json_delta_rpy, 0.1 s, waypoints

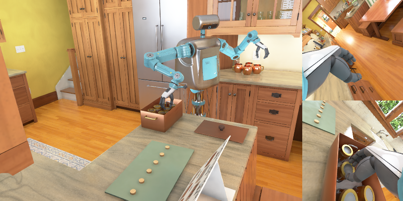R 209 -600 123, 1 -1 -100, -22 -98 0, 34, tips 12 22 124, 24 71 125, 6 69 124. L 325 475 322, 0 0 -100, -99 -15 0, 44, tips 15 -18 124, 24 -76 125, 6 -76 126. Base. Camera 1279 -1594 735, -73 58 -36, 64 77 -5

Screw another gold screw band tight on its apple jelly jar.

{"right": {"position": {"x": -0.7, "y": 1.0, "z": -5.8}, "rotation": {"roll": 0.3, "pitch": 0.5, "yaw": -38.2}, "grip": 0.19, "thumb": {"thumb_x": 3.0, "thumb_y": 7.0, "thumb_z": -1.0}, "index": {"index_x": 0.0, "index_y": -2.7, "index_z": 0.1}, "middle": {"middle_x": 0.0, "middle_y": -0.8, "middle_z": 1.1}}, "left": {"position": {"x": 0.9, "y": -1.1, "z": 0.3}, "rotation": {"roll": 0.0, "pitch": 0.0, "yaw": -0.1}, "grip": 0.46, "thumb": {"thumb_x": 0.1, "thumb_y": 0.2, "thumb_z": 0.0}, "index": {"index_x": 0.0, "index_y": -0.1, "index_z": 0.0}}, "base": {"forward": 0.6, "left": 0.7, "turn_left": 0.0}}
